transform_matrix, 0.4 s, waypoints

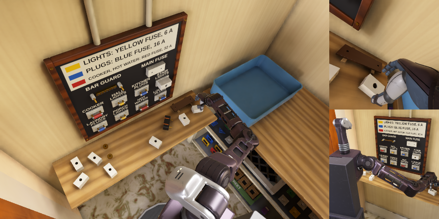R 352 -616 866, 2 -2 -100, 82 -57 3, 61, tips 13 3 104, 20 76 105, 6 76 105, -8 33 55, -18 33 50. Base. Camera 95 136 1906, 31 -46 -83, -76 -65 8
matrix: 0.571 0.821 0.018 0.352 0.821 -0.571 -0.019 -0.616 -0.006 0.026 -1.000 0.866; gripper: 0.061; thumb: 0.013 0.003 0.104; index: 0.020 0.076 0.105; middle: 0.006 0.076 0.105; ring: -0.008 0.033 0.055; little: -0.018 0.033 0.050
base: 0.000 0.000 0.000

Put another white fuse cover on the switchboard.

matrix: 0.575 0.818 -0.002 0.349 0.818 -0.575 -0.003 -0.621 -0.003 0.000 -1.000 0.855; gripper: 0.060; index: 0.020 0.077 0.105; middle: 0.005 0.076 0.106
